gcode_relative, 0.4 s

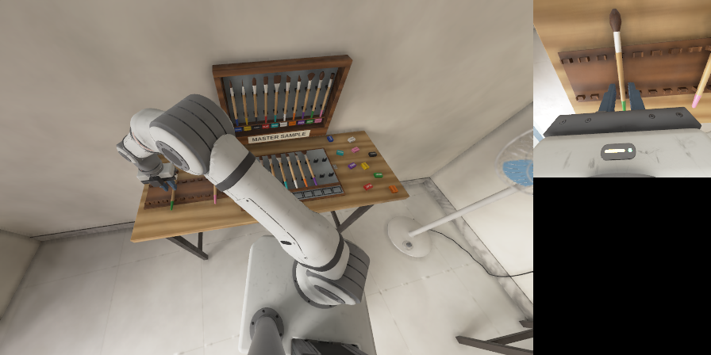R 325 567 44, 0 -1 -100, 24 -97 0, 22. Base. Camera -6 156 655, 55 4 -83, 8 -100 0

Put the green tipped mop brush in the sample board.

G91 G1 X0.1 Y1.1 Z-2.1
